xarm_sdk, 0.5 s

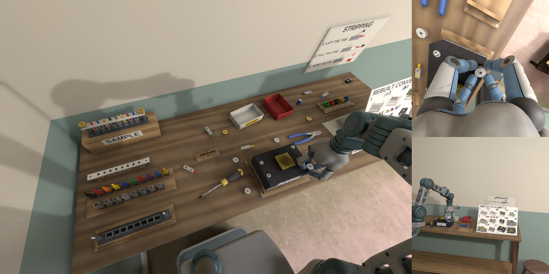R 421 315 104, 1 0 -100, -39 -92 -1, 27, tips 0 -22 158, 23 0 157, 0 24 157, -24 0 157. Base. Head 70 58. Camera -36 228 696, 18 50 -85, 94 -34 0
arm.set_servo_cartesian([421.2, 315.1, 104.5, -179.7, -0.3, -22.7])
arm.set_gripper_position(141)
arm.move_thumb(0.0, -22.1, 157.6)
arm.move_index(23.3, 0.0, 157.1)
arm.move_middle(0.0, 23.6, 157.2)
arm.move_ring(-23.9, 0.0, 157.0)
base.move(0.0, 0.0, 0.0)
head.move(69.9, 58.0)

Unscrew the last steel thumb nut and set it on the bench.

arm.set_servo_cartesian([421.1, 314.5, 103.9, -180.3, -0.2, 8.6])
arm.set_gripper_position(98)
arm.move_thumb(0.0, -14.9, 155.0)
arm.move_index(13.4, 0.0, 154.3)
arm.move_middle(0.0, 15.0, 154.2)
arm.move_ring(-15.5, 0.0, 154.5)
head.move(69.8, 58.0)
